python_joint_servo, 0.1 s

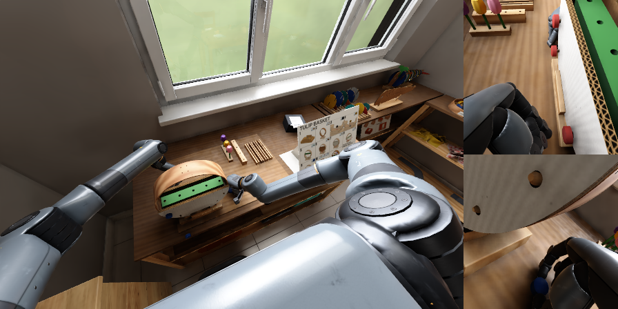R joints 37 61 -95 100 -17 -30 103, 458 -161 7, 2 7 -100, 95 32 4, 10, tips 17 27 107, 25 62 109, 6 44 73, -13 40 65. L joints 54 28 -63 65 86 -78 -19, 529 89 89, -54 27 -80, -28 83 48, 0, tips 24 -43 81, 23 -47 124, 6 -44 75, -13 -40 67. Torso joints 734. Base. Head -22 51. Camera 120 -29 744, 59 -24 -77, -38 -93 0
right.servo_j([0.638, 1.063, -1.655, 1.742, -0.304, -0.520, 1.806])
right.gripper.move(0.010)
right.move_thumb(0.017, 0.027, 0.107)
right.move_index(0.025, 0.062, 0.109)
right.move_middle(0.006, 0.044, 0.073)
right.move_ring(-0.013, 0.040, 0.065)
left.servo_j([0.934, 0.492, -1.103, 1.129, 1.500, -1.357, -0.330])
left.gripper.move(0.000)
left.move_thumb(0.024, -0.043, 0.081)
left.move_index(0.023, -0.047, 0.124)
left.move_middle(0.006, -0.044, 0.075)
left.move_ring(-0.013, -0.040, 0.067)
torso.move(0.734)
base.move(0.000, 0.000, 0.000)
head.move(-0.386, 0.885)

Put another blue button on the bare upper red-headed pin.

right.servo_j([0.644, 1.076, -1.656, 1.762, -0.295, -0.527, 1.800])
right.gripper.move(0.000)
right.move_thumb(0.018, 0.029, 0.106)
right.move_index(0.025, 0.057, 0.107)
right.move_middle(0.006, 0.044, 0.070)
right.move_ring(-0.013, 0.040, 0.062)
left.servo_j([0.934, 0.493, -1.103, 1.130, 1.500, -1.357, -0.330])
left.move_thumb(0.024, -0.044, 0.080)
left.move_index(0.023, -0.048, 0.124)
left.move_middle(0.006, -0.043, 0.076)
head.move(-0.385, 0.886)
